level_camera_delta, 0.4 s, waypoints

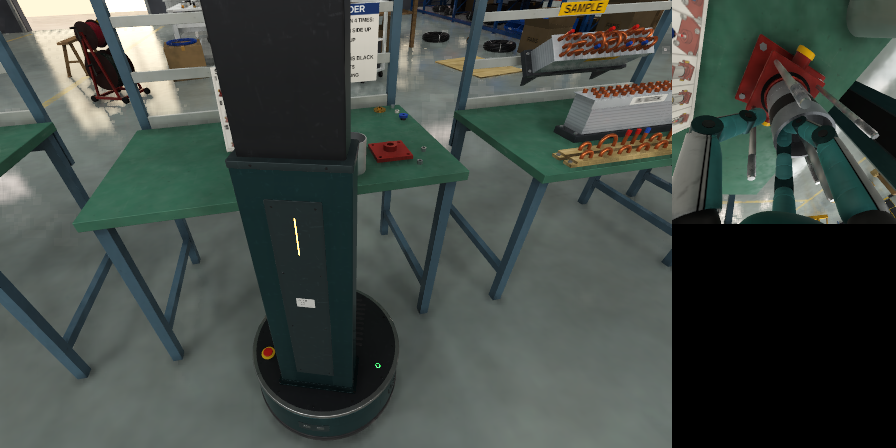R -209 374 1066, 3 97 -24, 19 -24 -95, 13, tips 0 -33 151, 5 3 153, -5 3 153. Base. Camera 1328, -2 62 79, 100 3 0

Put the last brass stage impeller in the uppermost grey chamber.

R501405495500500500525t500498501i474485480m526485480 B500500500
